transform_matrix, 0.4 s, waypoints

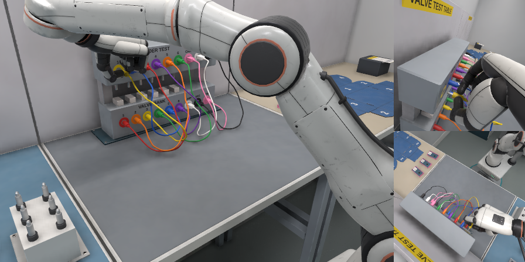R 726 211 1060, 40 -20 -89, 14 -95 28, 0, tips 25 51 155, 26 79 157, 9 64 90, -14 61 80, -31 59 73. Base. Camera -83 460 1312, 77 -45 -45, -50 -87 1
matrix: 0.907 0.138 0.399 0.726 0.234 -0.951 -0.202 0.211 0.351 0.277 -0.895 1.060; gripper: 0.000; thumb: 0.025 0.051 0.155; index: 0.026 0.079 0.157; middle: 0.009 0.064 0.090; ring: -0.014 0.061 0.080; little: -0.031 0.059 0.073
base: 0.000 0.000 0.000

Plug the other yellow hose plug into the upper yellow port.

matrix: 0.911 0.136 0.389 0.737 0.229 -0.952 -0.204 0.212 0.342 0.275 -0.899 1.059; thumb: 0.026 0.056 0.153; index: 0.027 0.075 0.154; middle: 0.009 0.064 0.089; ring: -0.014 0.061 0.079
